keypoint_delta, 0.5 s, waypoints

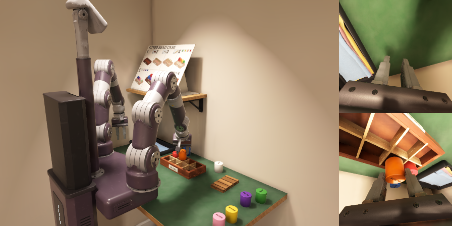R 68 528 1266, 5 85 52, -100 0 10, 43. L -297 511 1452, 4 100 0, -99 4 -16, 27. Base. Camera 613, 0 24 97, 100 0 0

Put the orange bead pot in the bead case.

R500525499496499501505499500 L500500500500500500500500500
